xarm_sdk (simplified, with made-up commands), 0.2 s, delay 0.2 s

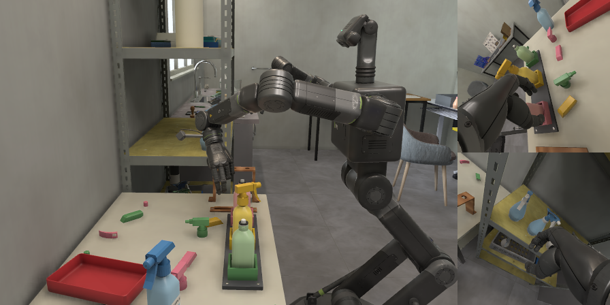R 361 -340 302, 1 0 -100, 100 0 1, 31, tips 15 24 124, 24 69 126, 6 70 125, -10 40 66, -21 39 59. L 500 183 138, -15 -3 -99, 25 -97 -1, 53, tips 15 -13 125, 23 -81 126, 7 -81 125, -10 -40 66, -21 -39 60. Base. Camera 435 1339 564, 3 -96 -26, -100 -3 0
right.set_servo_cartesian([361.3, -339.6, 302.1, 179.6, -0.2, 90.1])
right.set_gripper_position(271)
right.move_thumb(14.6, 24.0, 124.3)
right.move_index(23.6, 69.4, 125.5)
right.move_middle(6.3, 69.8, 125.2)
right.move_ring(-9.6, 40.0, 65.8)
right.move_little(-21.1, 39.1, 59.3)
left.set_servo_cartesian([500.2, 182.9, 137.6, -179.3, 8.5, 14.6])
left.set_gripper_position(468)
left.move_thumb(14.6, -13.0, 124.5)
left.move_index(23.3, -80.6, 125.8)
left.move_middle(6.8, -81.2, 125.1)
left.move_ring(-10.0, -40.4, 65.7)
left.move_little(-21.1, -39.4, 59.6)
base.move(0.0, 0.0, 0.0)

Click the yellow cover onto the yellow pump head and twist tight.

right.set_servo_cartesian([361.7, -339.7, 302.2, 179.6, -0.2, 90.1])
right.set_gripper_position(272)
right.move_thumb(14.6, 24.1, 124.3)
right.move_middle(6.3, 69.9, 125.2)
right.move_ring(-9.6, 39.9, 65.8)
right.move_little(-20.8, 39.0, 59.3)
left.set_servo_cartesian([523.3, 179.4, 60.9, -179.7, 0.0, 29.9])
left.set_gripper_position(467)
left.move_thumb(14.7, -13.1, 124.5)
left.move_index(23.3, -80.8, 125.8)
left.move_ring(-10.2, -40.5, 65.6)
left.move_little(-21.6, -39.8, 59.4)
